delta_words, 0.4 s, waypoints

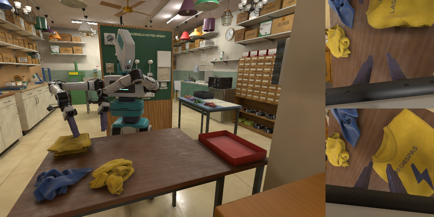R -520 390 907, 40 86 -31, -56 49 66, 40. L -392 391 1017, 16 84 -51, -56 50 66, 41. Base. Camera 1306, 0 24 97, 100 0 0

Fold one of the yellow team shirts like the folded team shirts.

R left 86 down 15 near 42 tipaway 19 cw 15 tipleft 12 L left 65 down 15 near 87 tipaway 21 cw 14 tipleft 9 B500500500
